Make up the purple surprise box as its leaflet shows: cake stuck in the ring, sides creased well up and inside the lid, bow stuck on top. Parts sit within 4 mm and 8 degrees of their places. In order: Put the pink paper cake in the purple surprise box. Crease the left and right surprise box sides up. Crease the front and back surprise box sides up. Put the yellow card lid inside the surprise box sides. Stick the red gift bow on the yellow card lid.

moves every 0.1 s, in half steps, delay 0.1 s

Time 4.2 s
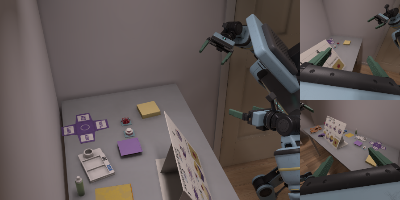C536 R565728641441532426419471551110e650762704 L577721527447529580585526547110e619761432

hold
Le511486489
Le529466473
Le541452466
Le541450470
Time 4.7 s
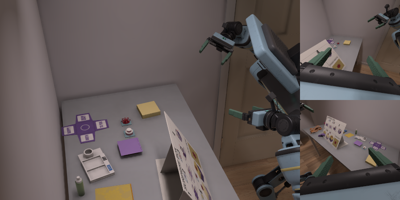C536 R565728641441532426419471551110e650762704 L577721527447529580584526547110e622758429

Le540452474
Le538452478
Le532458483
Le531462485
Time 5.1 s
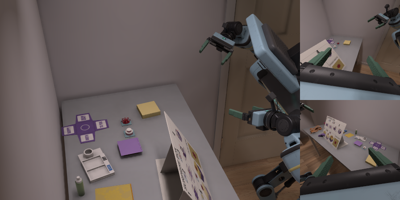C536 R565728641441532426419471551110e650762704 L577721527447529580584526547110e630747423

Le531460487
Le527464489
Le521472492
hold
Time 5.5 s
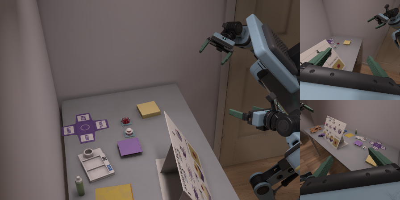C536 R565728641441532426419471551110e650762704 L577721527447529580584526547110e638737420

hold
hold
B502499507
B508496520
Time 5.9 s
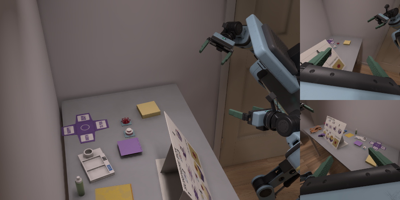C536 R565728641441532426419471551110e650762704 L577721527447529580584526547110e638737420

B514492536
L494502500502500498500 B519489550
B524487561
L498500500500500500500 B526487566
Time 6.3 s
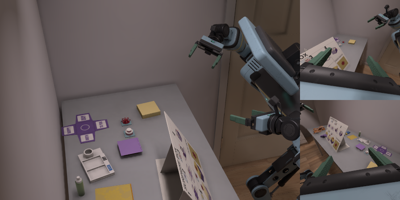C536 R549728630451532419413471541110e631762703 L575721518438529573578526557110e647737419

B526487567
B524487563
B521489555
B516491544
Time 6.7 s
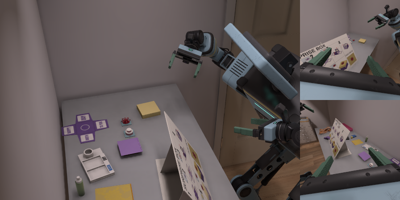C536 R524728605470532410407471521110e584762693 L574721502423529557564526573110e668737422

B511494529
B505498512
hold
hold
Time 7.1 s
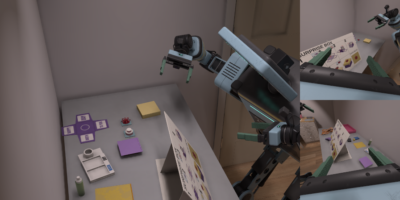C536 R519728598475532409406471516110e574762690 L574721498420529553560526576110e672737423

L502500501
hold
hold
hold
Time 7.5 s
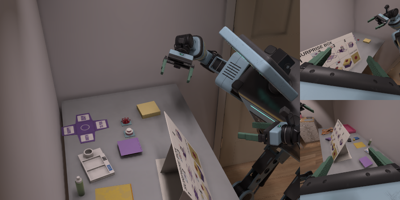C536 R520728599474532409406471516110e574762690 L574721498420529553560526576110e672737423

hold
R480522498504500495460
R457546497507502492460
R436568497512502487460
R424582496515504484468
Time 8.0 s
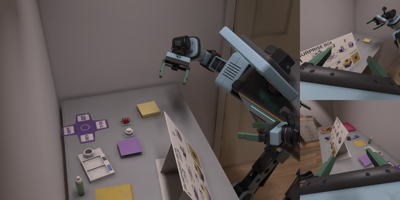C536 R515733598475535410405474516090e573761690 L575721498420529553560526576110e672737423

R420588495515504484500
R418592496515504484500
R415592497517506484500
R415590497517506484500
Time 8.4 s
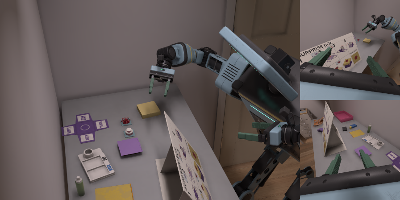C536 R495754597479550416402486516058e563752688 L574721498420529553560526576110e672737423

R416590495517506484500
R416590495517508486500
R420588496517508486500
R423580498514506488500
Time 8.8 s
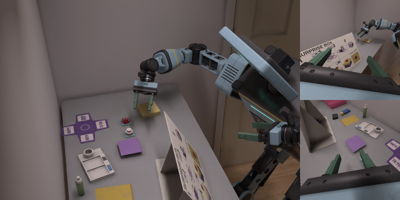C536 R479771596482561423402494519058e552745683 L574721498420529553560526576110e672737423

R438564498511506491500
R457544497510506495500
R479522500
R494506500
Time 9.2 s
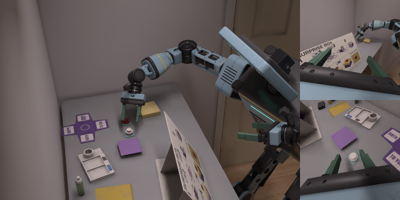C536 R465786596484569429402500522058e540738674 L574721498420529553560526576110e672737423

R500500500501500498500
hold
R498500499
hold
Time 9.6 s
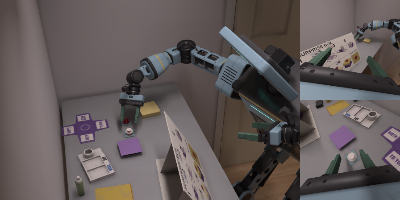C536 R465786595484570430403500522058e539737673 L574721498420529553560526576110e672737423

hold
hold
R500522494
R498542487
R496544486
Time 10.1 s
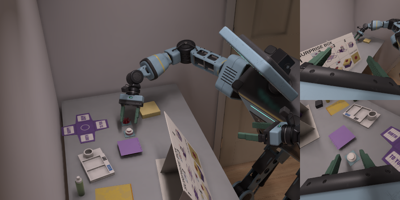C536 R464790595484570430403500522058e537737672 L575721498420529553560526576110e672737423

R497538491
R500534494e494510494 Le499500502
R499530496
R499518498
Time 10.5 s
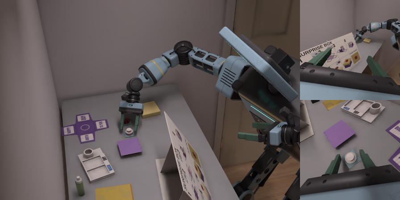C536 R464797592484570430402500522058e536738670 L574721498420529553560526576110e672737423

hold
hold
R502500501500500500497
hold
